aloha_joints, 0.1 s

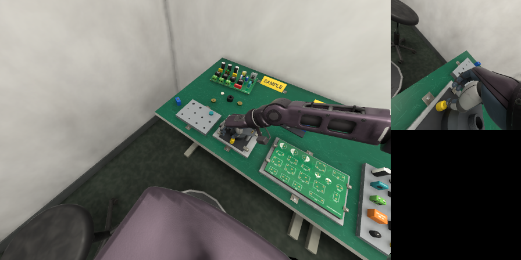R joints 100 25 -118 107 108 -30 -24, 411 53 811, -1 -1 -100, -4 100 -1, 26, tips 13 23 104, 19 62 105, 5 62 105, -8 34 56, -18 33 50. Torso joints 553. Base. Camera 111 34 1261, 47 28 -84, 51 -86 0
[1.743, 0.434, -2.061, 1.874, 1.882, -0.521, -0.418, 0.33, 0.013, 0.023, 0.104, 0.019, 0.062, 0.105, 0.005, 0.062, 0.105, -0.008, 0.034, 0.056, -0.018, 0.033, 0.050, 0.553, 0.000, 0.000, 0.000]

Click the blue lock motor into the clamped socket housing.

[1.741, 0.434, -2.061, 1.874, 1.882, -0.520, -0.418, 0.40, 0.013, 0.018, 0.104, 0.019, 0.062, 0.105, 0.005, 0.062, 0.105, -0.008, 0.034, 0.056, -0.018, 0.033, 0.049, 0.553, 0.000, 0.000, 0.000]
